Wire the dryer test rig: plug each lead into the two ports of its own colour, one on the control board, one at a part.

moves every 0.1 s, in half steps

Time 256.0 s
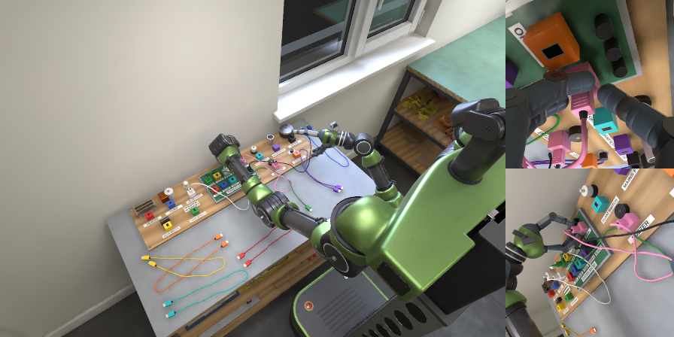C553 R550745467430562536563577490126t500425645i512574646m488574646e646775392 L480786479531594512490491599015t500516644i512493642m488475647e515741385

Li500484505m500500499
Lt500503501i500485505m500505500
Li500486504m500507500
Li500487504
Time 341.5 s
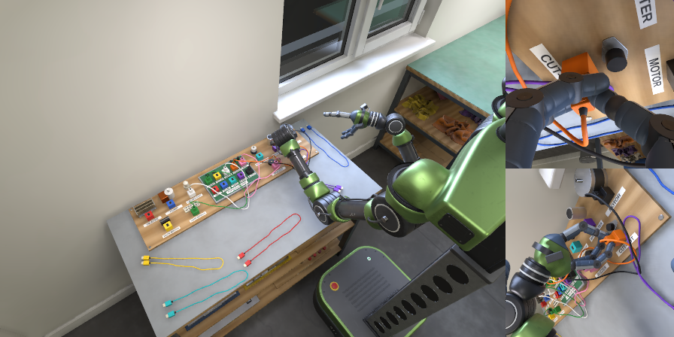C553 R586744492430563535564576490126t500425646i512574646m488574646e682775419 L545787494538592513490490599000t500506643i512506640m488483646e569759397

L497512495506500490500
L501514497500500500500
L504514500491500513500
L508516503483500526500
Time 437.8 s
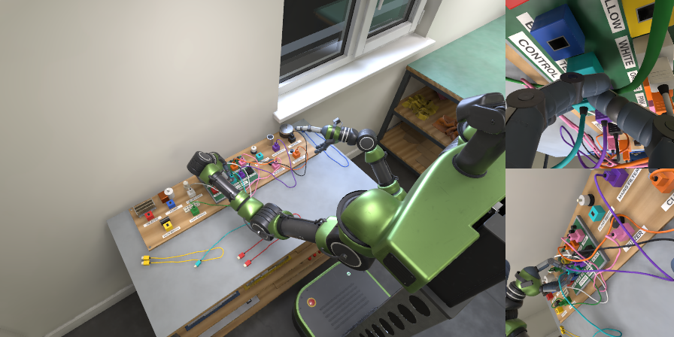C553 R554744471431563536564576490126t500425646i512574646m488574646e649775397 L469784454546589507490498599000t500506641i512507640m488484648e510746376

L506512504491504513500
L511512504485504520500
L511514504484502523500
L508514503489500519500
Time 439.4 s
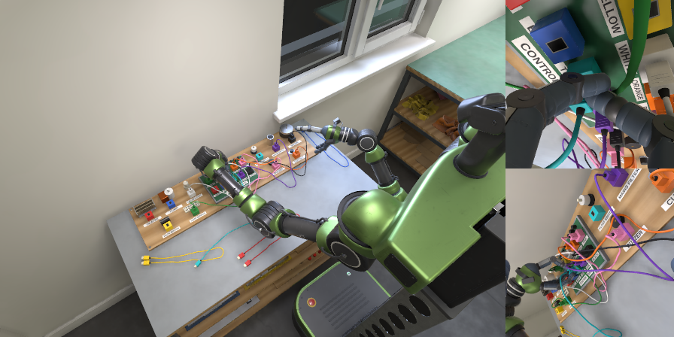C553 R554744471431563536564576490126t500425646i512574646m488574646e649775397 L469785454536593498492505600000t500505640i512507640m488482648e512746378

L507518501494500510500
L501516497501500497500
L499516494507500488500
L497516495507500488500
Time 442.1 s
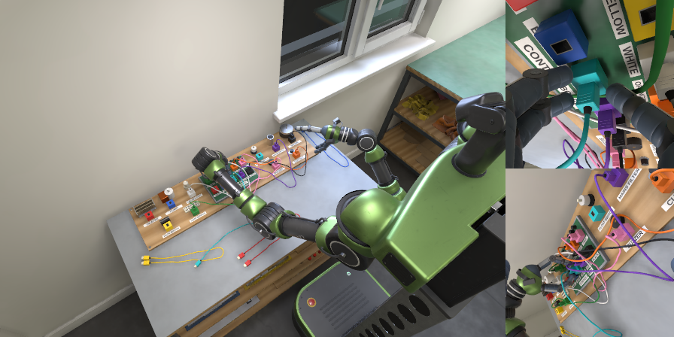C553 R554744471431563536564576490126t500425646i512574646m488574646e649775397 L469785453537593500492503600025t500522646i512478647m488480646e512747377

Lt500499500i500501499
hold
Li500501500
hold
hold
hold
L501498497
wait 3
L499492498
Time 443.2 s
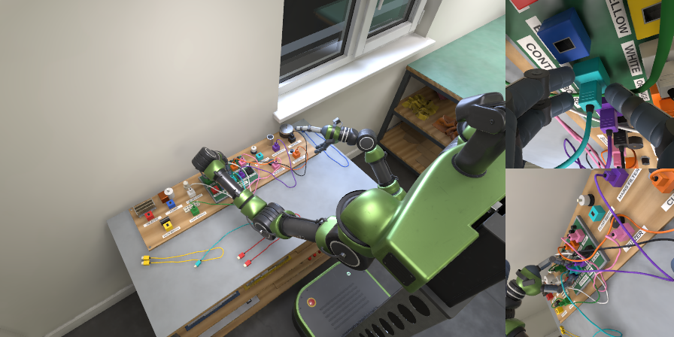C553 R554744471431563536564576490126t500425646i512574646m488574646e649775397 L469785453537593500492503600024t500521646i512480646m488480646e512747377

L497484499
L493468499
L490456498499500503500
L491450495497500512500
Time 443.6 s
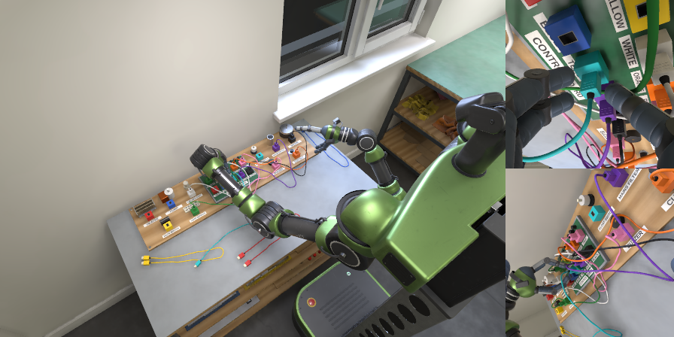C553 R554744471431563536564576490126t500425646i512574646m488574646e649775397 L468780453537593500492504600024t500521646i512480646m488480646e511746377

L492452488491498524500
L488448461484494541500
L481444432477490550500
L472448403476490553500
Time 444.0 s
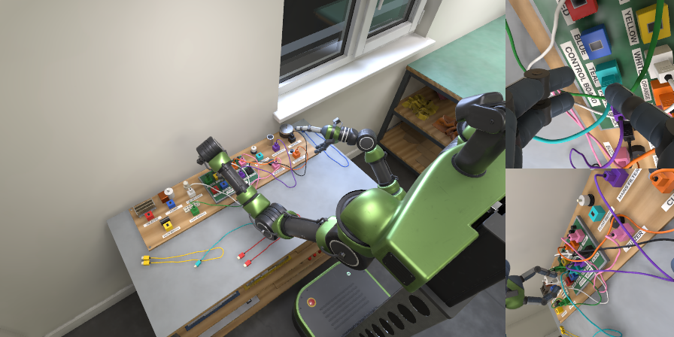C553 R554745471431563536564576490126t500425646i512574646m488574646e649775397 L465771445514599492487510599024t500521646i512480646m488480646e514748377

L469460382475490550500
L466476372477490544500
L465488366478488542500
L466496363478488542500
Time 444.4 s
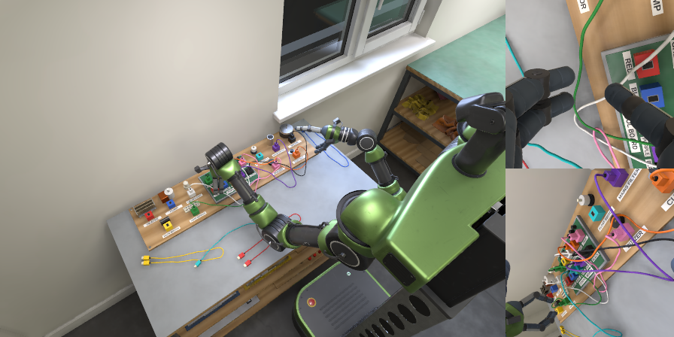C553 R554744471431563536564576490126t500425646i512574646m488574646e649775397 L458767424489597480477518596024t500521646i512480646m488480646e520756370

L468504362478490542500
L469510364478490542500
L469516364477490540500
L470520366477490540500
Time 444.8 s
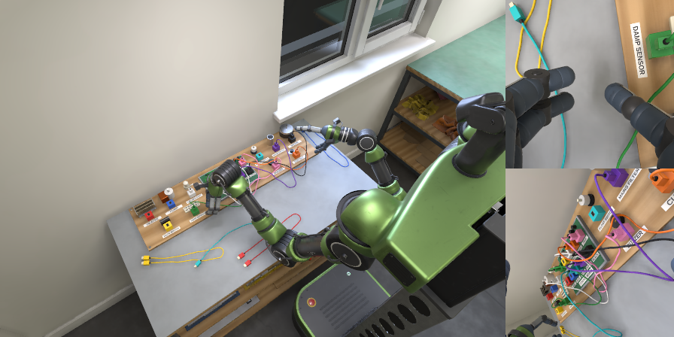C553 R554744471431563536564576490126t500425646i512574646m488574646e649775397 L452769401469589467466522591024t500521646i512480646m488480646e528764360

L470522366476490538500
L471526368476490538500
L471526368476490538500
L472530370474490543500
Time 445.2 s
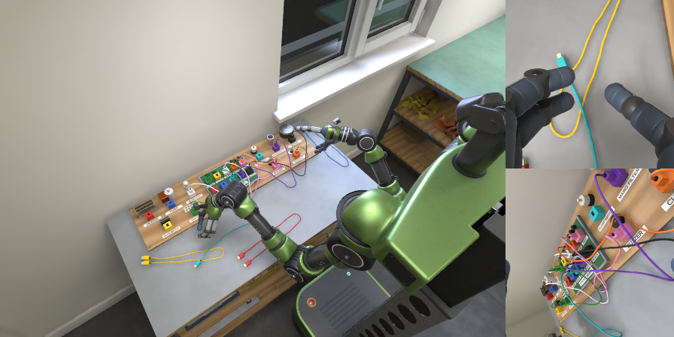C553 R554744471431563536564576490126t500425646i512574646m488574646e649775397 L446773378453575453456526586024t500521646i512480646m488480646e539771348

L474534375471488547500
L480534401472490549500
L488532433475494545500
L495524465480498536500
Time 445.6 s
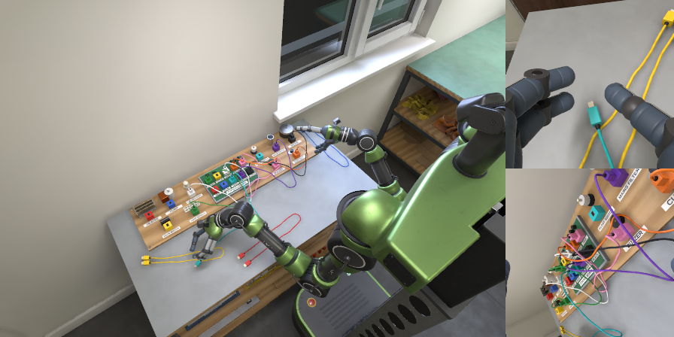C553 R554744471431563536564576490126t500425646i512574646m488574646e649775397 L442778362439552441444525579024t500521646i512480646m488480646e552775337

L499518485484500527500
L502510495490502516500
hold
hold
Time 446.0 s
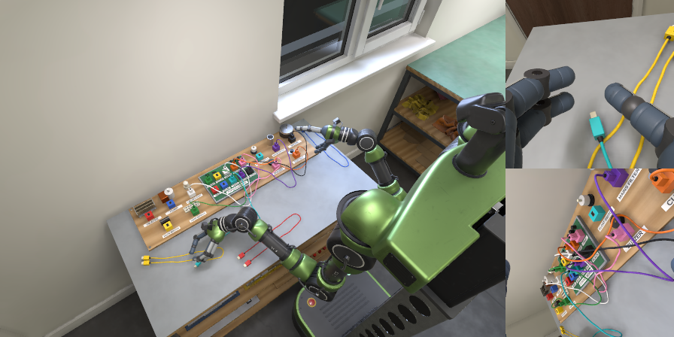C553 R554745471431563536564576490126t500425646i512574646m488574646e649775397 L442780361434543438443524578024t500521646i512480646m488480646e557775334

hold
L500520496
L501542493
L499560489
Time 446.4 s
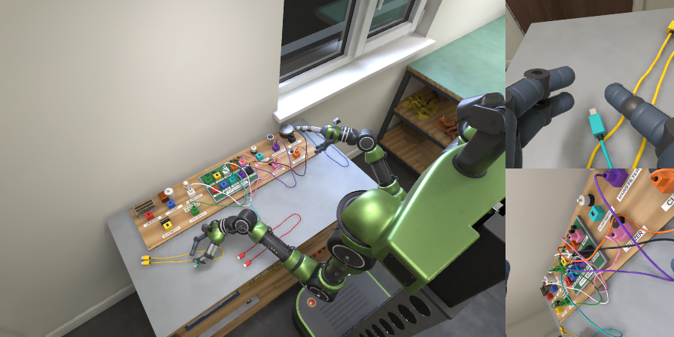C553 R554745471431563536564576490126t500425646i512574646m488574646e649775397 L442784360434543438443524578024t500521646i512480646m488480646e558775333

L499562489501502502500
L501556493
L503548496
L504534498
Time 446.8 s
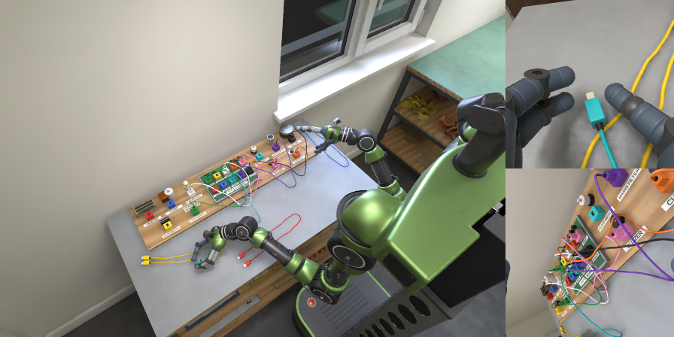C553 R554744471431563536564576490126t500425646i512574646m488574646e649775397 L442793359433542439443524579024t500521646i512480646m488480646e560775332

L505524496
L508512494
L509504491
L511498490
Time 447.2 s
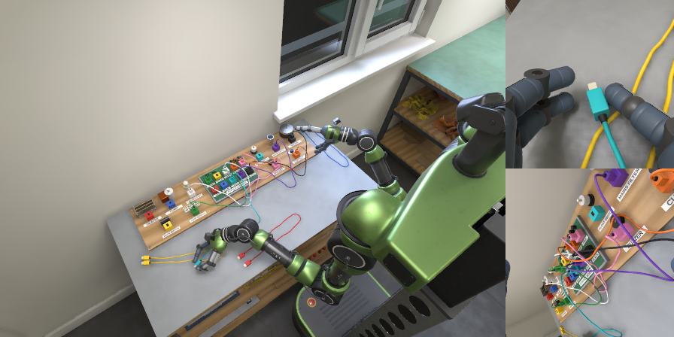C553 R554745471431563536564576490126t500425646i512574646m488574646e649775397 L443796358433542439443524579024t500521646i512480646m488480646e561775331

L513494490
L513492490
L513492490
L513494490
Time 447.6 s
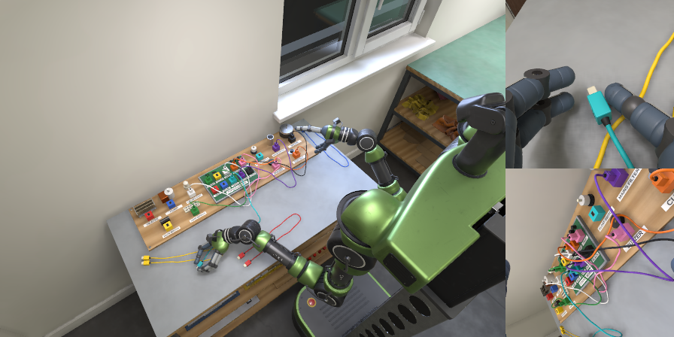C553 R554744471431563536564576490126t500425646i512574646m488574646e649775397 L445795357433542439443524579024t500521646i512480646m488480646e563775330

L514496491
L514498491
L510498493
L506492495
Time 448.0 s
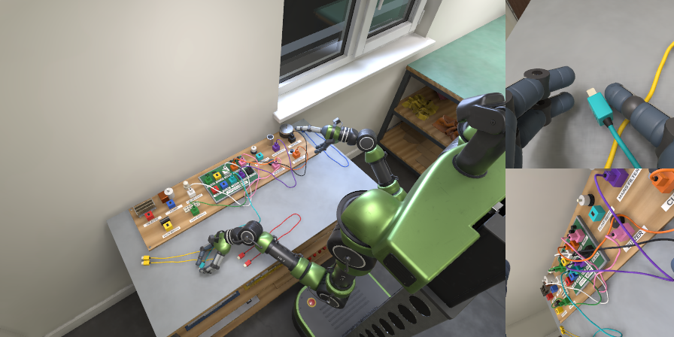C553 R554744471431563536564576490126t500425646i512574646m488574646e649775397 L446795356433542439443524579024t500521646i512480646m488480646e565775328

L503486496
L502486499
hold
L502496499
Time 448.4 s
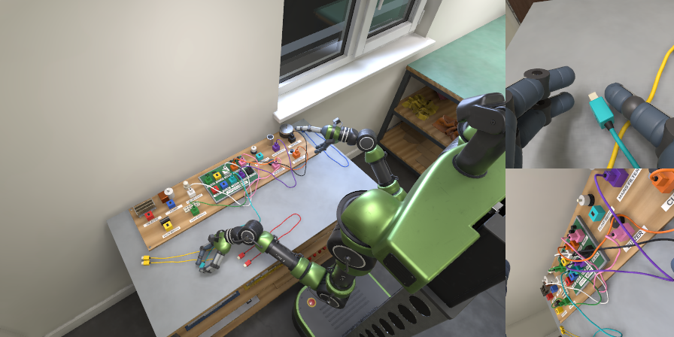C553 R554745471431563536564576490126t500425646i512574646m488574646e649775397 L447793356433542439443524579024t500521646i512480646m488480646e565775328

hold
hold
L503496505500490500500
L503494512500478500500
L504490518500470500500
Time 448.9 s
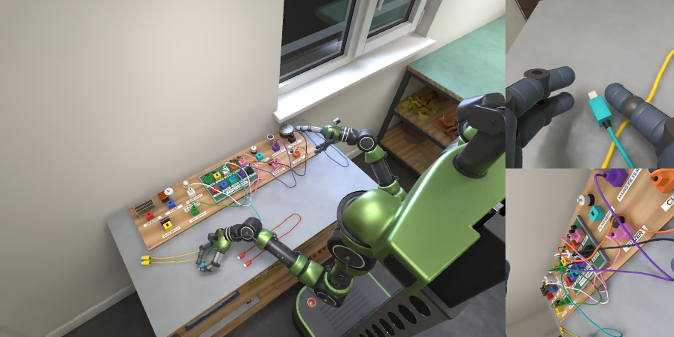C553 R554744471431563536564576490126t500425646i512574646m488574646e649775397 L447793357438542434438524575024t500521646i512480646m488480646e563775330

L506492517500470500500
L506506513500478500500
L505520506
L503526501
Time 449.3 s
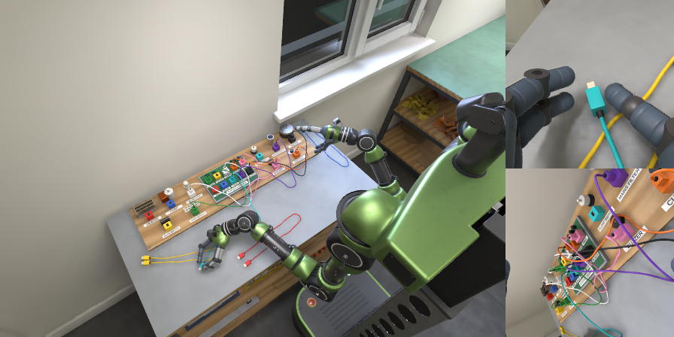C553 R554745471431563536564576490126t500425646i512574646m488574646e649775397 L448794359446542427429524567024t500521646i512480646m488480646e558775334

L502522499
L500514500
L502510499
hold
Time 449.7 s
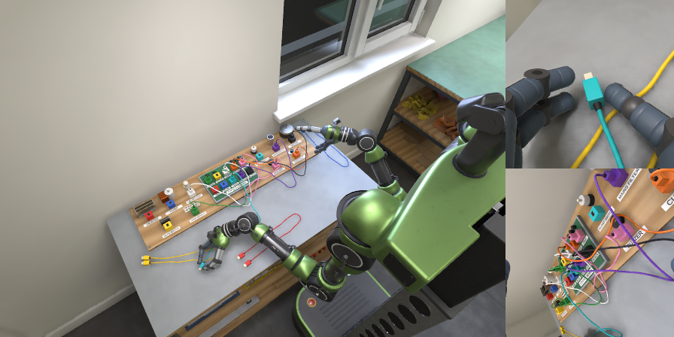C553 R554745471431563536564576490126t500425646i512574646m488574646e649775397 L448797359446542427429524566023t500521646i512480646m488480646e558775334

hold
hold
Lt500494500i500505500m500505500
hold
Lt500494500
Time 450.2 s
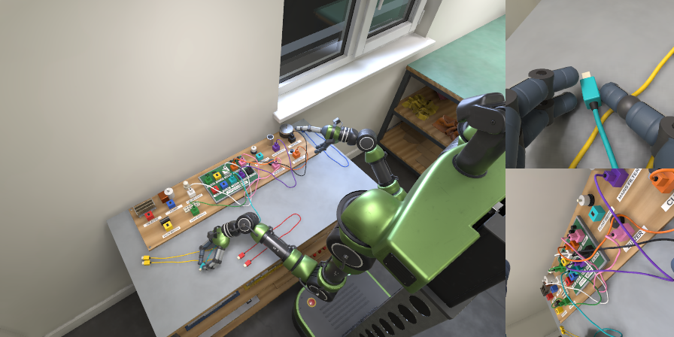C553 R554745471431563536564576490126t500425646i512574646m488574646e649775397 L448797359446542427429524567016t500516646i512484646m488483647e558775334

Lt500494500i500505500m500505500
Lt500494500i500505500m500506500
L499500498t500494500
Lt500494499i500505500m500507499
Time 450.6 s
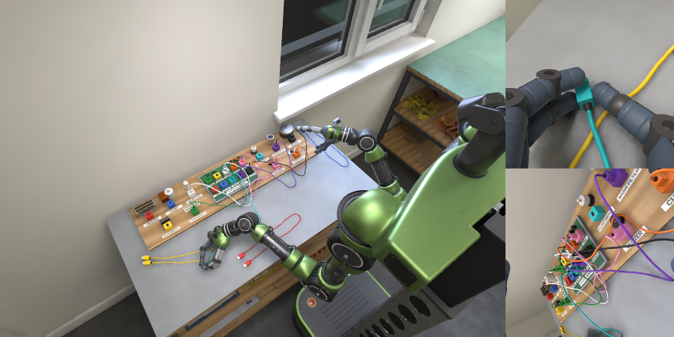C553 R554744471431563536564576490126t500425646i512574646m488574646e649775397 L448797359446542427429524566007t500510646i512488646m488484648e558775334

Lt500499500i500505500m500503499
Li500505500
Li500505500
Lt500491496i500505498m500509497
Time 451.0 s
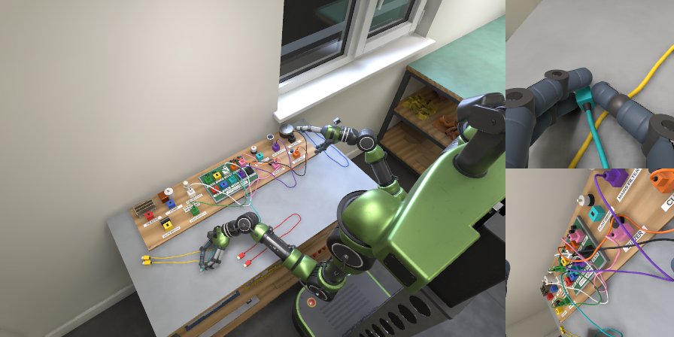C553 R554745471431563536564576490126t500425646i512574646m488574646e649775397 L448797359446542427429524566004t500510646i512494647m488484648e558775334

Lt500477487i500515492m500520491
Lt500466476i500524485m500531484
Lt500467475i500524484m500536480
Lt500470478i500521486
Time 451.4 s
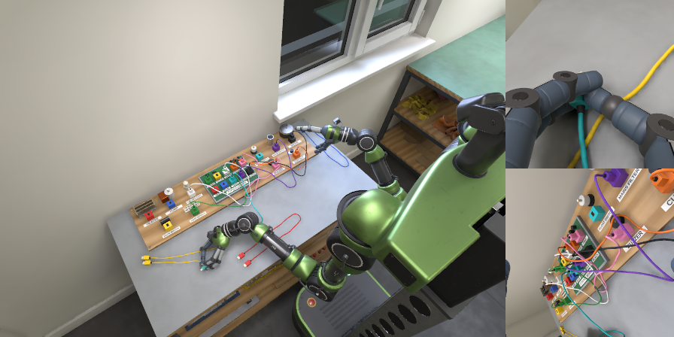C553 R554745471431563536564576490126t500425646i512574646m488574646e649775397 L448797359446542427429524567000t500503642i512501642m488483648e558775334

Lm500537479
Lt500472480
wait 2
R502498499 L502490499506502499500
R503498501 L502476499513504500500
R506498504500502500500 L504456503522510500500t500474483i500517489m500536480
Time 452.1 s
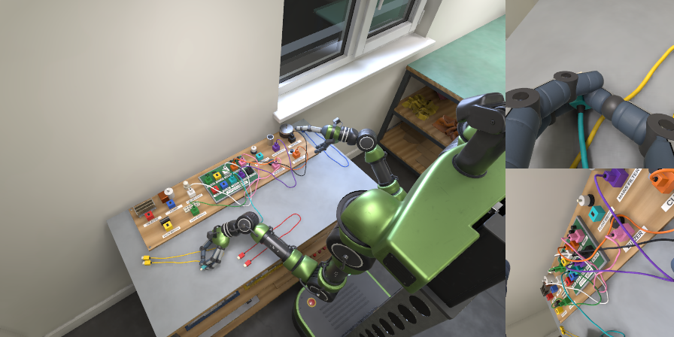C553 R554744472431563536564576490126t500425646i512574646m488574646e649775397 L448795359445546430430521568000t500503642i512502642m488484648e558775333

R510498506 L508442507529514502500t500478487i500513492m500532483
R511498510500504500500 L515434517535518503500t500483492i500509495m500528487
R514498511500504500500 L517430527536520505500t500489495i500505497m500524489
R515498513500504500500 L522434536536524505500t500489496i500504498m500522490
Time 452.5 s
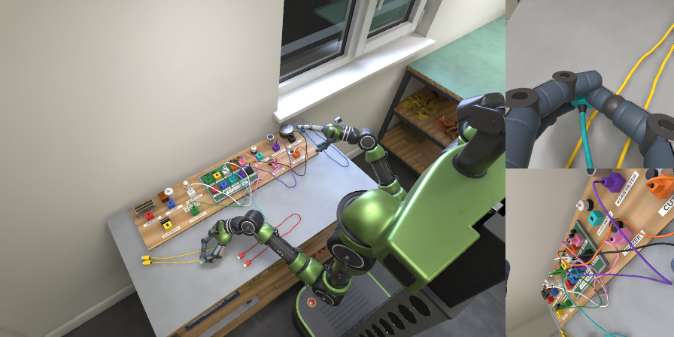C553 R556744473432563537564576488126t500425646i512574646m488574646e649775398 L450785363438557446438506578000t500505643i512500643m488484648e562775330

R516500515500506500500 L524438546535526503500t500488495
R517500516501506502500 L529444553535526503500
R519498517501506502500 L533446560535526503500
R520498519500506500500 L533448564535526503500
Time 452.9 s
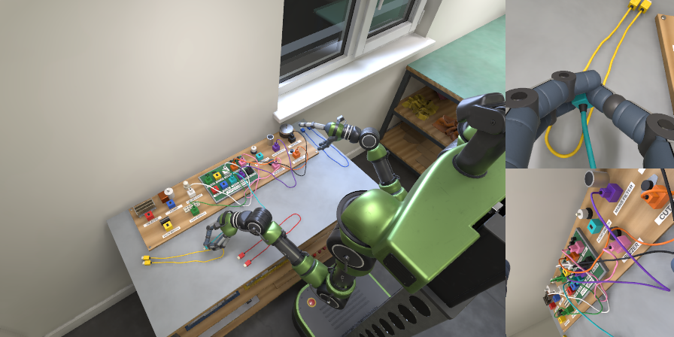C553 R559744476432562540563577486126t500425646i512574646m488574646e649775397 L454775372430564469451488586000t500505644i512500643m488484648e566775328

R520498519500506500500 L534448568534526502500
R520498519500508500500 L535448570536524501500
R522498518500508500500 L535448570537524498500
R522498518500508500500 L535450570537526498500t500488494
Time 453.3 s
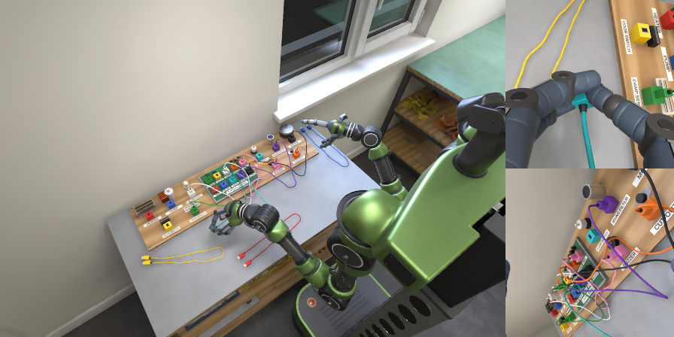C553 R562744480434562542562577483126t500425646i512574646m488574646e649775398 L460767385427568493463469588000t500505644i512500643m488484648e567775327

R521498517500506500500 L536450571535526499500
R520498515500506500500 L536454571535526499500t500486493i500507496m500524489
R520498515502506499500 L537458573535526499500t500487493
R518498514 L538462571535528499500t500488495i500506497m500523490
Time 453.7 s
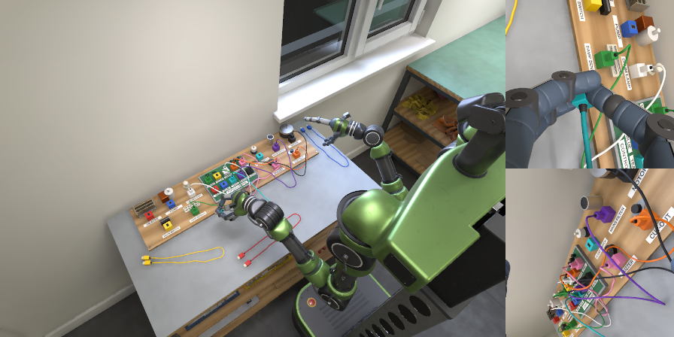C553 R565744483436562545562577481126t500425646i512574646m488574646e650775398 L466759398428568518476452584000t500505644i512500643m488484648e567775327

R515498513500504500500 L540468572536528501500t500487493i500507496m500524488
R513498509500504500500 L544474570537526503500t500489495i500506497m500523490
R512498507 L548478568537524503500m500523489
R510498506501504502500 L550484565537520504500t500485492i500509495m500526487
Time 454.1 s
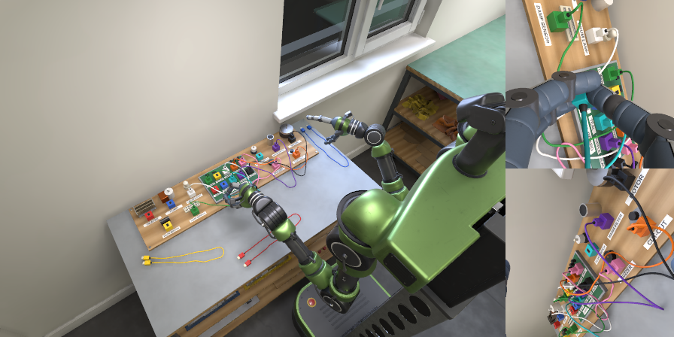C553 R567744485437562546561576480126t500425646i512574646m488574646e650775398 L473755411432560542489435575000t500505644i512500643m488484648e569775325

L551488562539518504500t500488495i500506497m500523490
R504500500 L553492557542514505500t500487493i500507496m500524488
L556494553544512504500t500483490i500510494m500527486
L561498549544508504500t500486493i500507496m500524488
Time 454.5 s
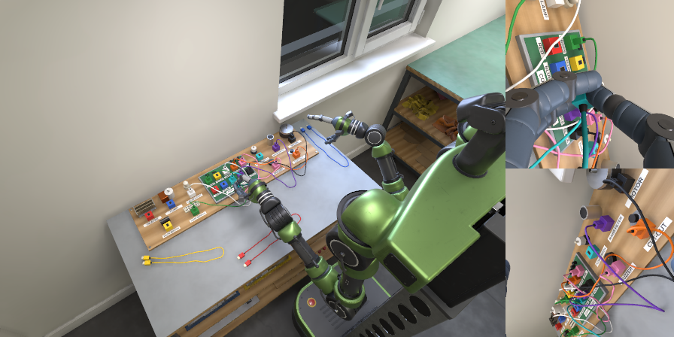C553 R568744485437562547561577480126t500425646i512574646m488574646e650775397 L482753421435546560496419558000t500505644i512500643m488484647e573774319

L563500545545506501500t500483491i500509494m500527486
L568504545544504499500t500487494i500506496m500524488
L571504546545502497500t500489495i500505497m500523489
L573504552543500493500
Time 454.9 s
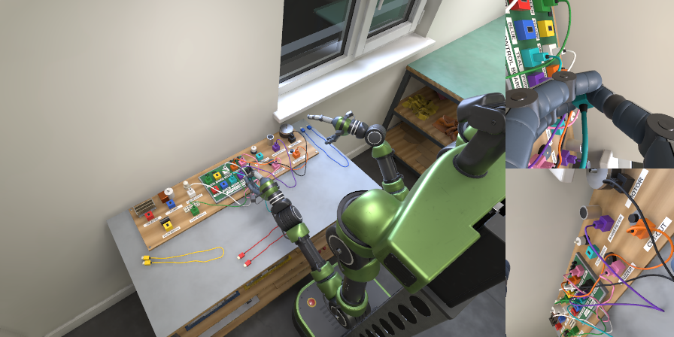C553 R568744485437562547561577480126t500425646i512574646m488574646e650775397 L493753430436530571496407536000t500505644i512500643m488484647e574773312

L575502560541500489500
L572504568538498482500
L564506574533496476500
L553508579527494467500
